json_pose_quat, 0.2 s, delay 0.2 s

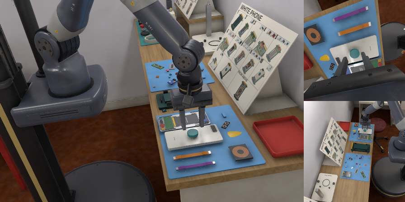R 445 -242 65, 1 0 -100, -100 -1 -1, 43. Base. Camera 316 -914 593, 2 85 -53, 99 -10 -12
{"arm": {"position": [0.445, -0.242, 0.065], "rotation": [0.001, -0.711, 0.703, -0.003], "gripper": 0.043}, "base": [0.000, 0.000, 0.000]}

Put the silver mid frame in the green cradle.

{"arm": {"position": [0.444, -0.243, 0.040], "rotation": [0.001, -0.710, 0.704, -0.004]}}
